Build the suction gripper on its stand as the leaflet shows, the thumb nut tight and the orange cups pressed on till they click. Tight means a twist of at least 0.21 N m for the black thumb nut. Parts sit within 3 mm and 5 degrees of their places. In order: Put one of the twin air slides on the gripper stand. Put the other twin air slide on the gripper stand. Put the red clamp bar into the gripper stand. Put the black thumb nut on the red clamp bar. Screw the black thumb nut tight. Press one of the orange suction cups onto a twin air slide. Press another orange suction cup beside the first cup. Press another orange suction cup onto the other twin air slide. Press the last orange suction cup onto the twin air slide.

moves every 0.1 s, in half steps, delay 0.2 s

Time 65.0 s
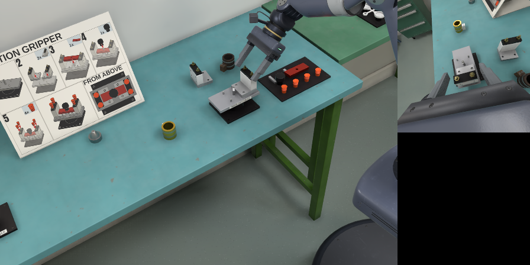C547 R516723519439571464449499586074e597638482

R480414509495520516500
R476436511496526521500
R473462513497528523500
R473480513497528523500
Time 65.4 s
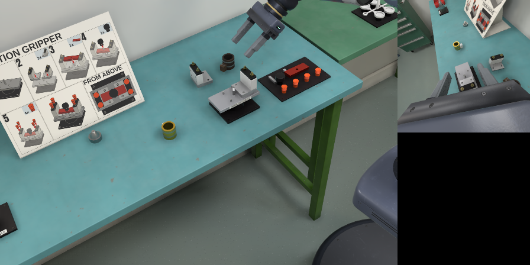C547 R512704521426562473463496593056e602633476

R473498513496530521500
R474508515496532518500
R475514516497532515500
R476518518500534512500
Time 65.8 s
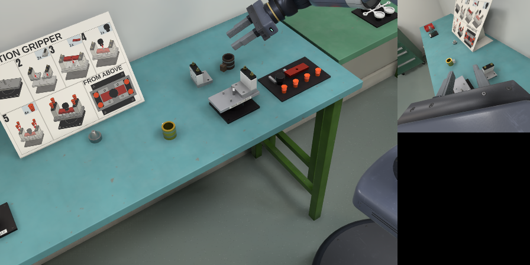C547 R505703524413549490486495599046e603632473

R476522518499536507500
R474522519500536504500
R474522519498536501500
R476524518499536498500
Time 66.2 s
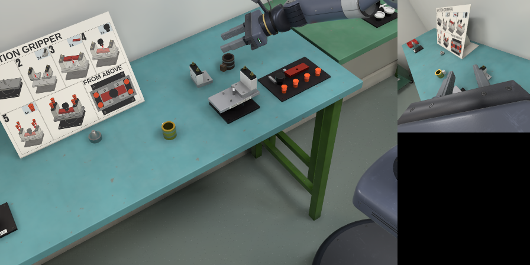C547 R500707528411544510509496599046e601632472

R477526517497536495500
R476528515495536491500
R476526515495534491500
R476526515495534491500
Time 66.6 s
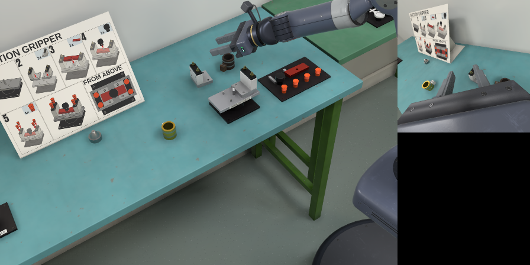C547 R494714532420548535539497592046e593634469

R477526517493536492500
R477524517497536495500
R477522517501536497500
R477520517499538498500
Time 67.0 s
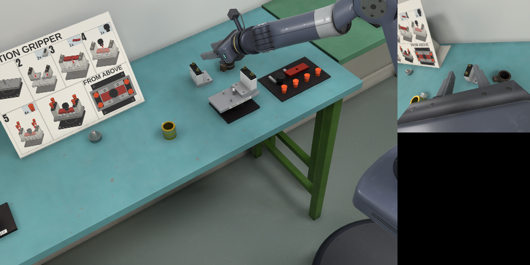C547 R488720536435554553561497579046e585638468

R479520516496536497500
R483522514493534495500
R483524511489532492500
R484524509484530493500
